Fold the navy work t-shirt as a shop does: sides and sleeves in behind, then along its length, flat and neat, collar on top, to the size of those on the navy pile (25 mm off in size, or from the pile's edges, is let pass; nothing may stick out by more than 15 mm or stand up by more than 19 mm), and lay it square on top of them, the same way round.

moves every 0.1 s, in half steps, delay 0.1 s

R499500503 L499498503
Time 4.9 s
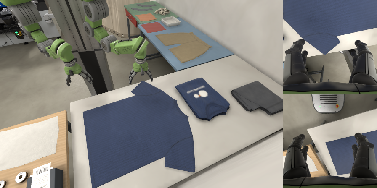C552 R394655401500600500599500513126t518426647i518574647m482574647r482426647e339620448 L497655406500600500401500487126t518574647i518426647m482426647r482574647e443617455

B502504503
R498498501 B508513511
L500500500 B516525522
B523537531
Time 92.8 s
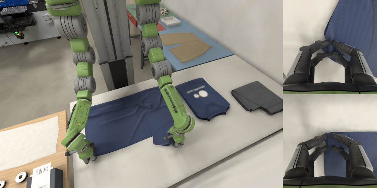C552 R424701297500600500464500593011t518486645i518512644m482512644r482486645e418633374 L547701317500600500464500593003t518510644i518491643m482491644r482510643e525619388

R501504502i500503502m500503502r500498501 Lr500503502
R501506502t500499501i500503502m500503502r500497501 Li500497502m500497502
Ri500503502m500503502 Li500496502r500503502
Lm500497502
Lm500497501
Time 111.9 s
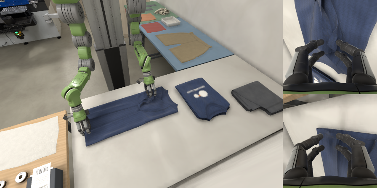C552 R410692330518585451469552579034t519475646i518525647m482525647r482475646e398647437 L516690401518586453469550581032t518524647i518476647m482476647r482524647e486636505

hold
hold
R500498504 L499500503501500502500
R497500510505500502500 L497502508505500502500
R495502515508500503500 L495502510508500503500
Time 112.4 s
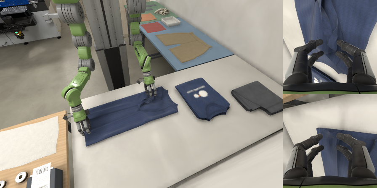C552 R410692330517586451469552580035t519474646i518526647m482526647r482474646e398647437 L516691401518587454469550581035t518526647i518474647m482474647r482526647e486636505

R493502516510500505500 L494504513510500505500
R492502518512500504500t500499500i500501500 L493506516512500504500i500499500m500499500
R493502520515500505500 L491506516513500506500
R492504523515500505500 L492506518513500506500
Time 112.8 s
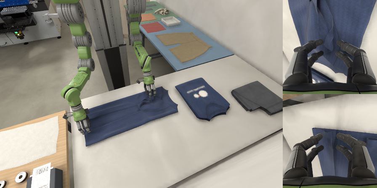C552 R409693334515590459467544584036t519474646i518526647m482526647r482474646e398647436 L514692404515591461467542585036t518526647i518474647m482474647r482526647e487635503

R490502525516500507500 L491506521516498507500
R489500526517500506500m500501500r500499500 L489504521517500506500t500501500r500501500
R490498525517500506500 L491500521516500507500
R491498527518500508500 L489502521516500507500
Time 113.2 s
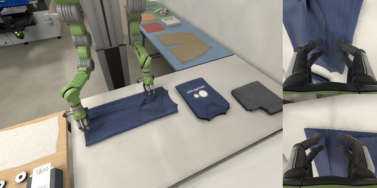C552 R407694339511595469466533588037t519473647i518527647m482526647r482474646e398646434 L512693408511595471466531589037t518526647i518473647m482473647r482526647e487634501

R491496527518500508500 L490500523518500508500
R489494528519500505500t500499500i500501500m500501500 L490500523518500508500t500501500i500499500m500499500
R489494526519500505500 L491496521517500506500
R490494525517500506500 L491496521517500506500
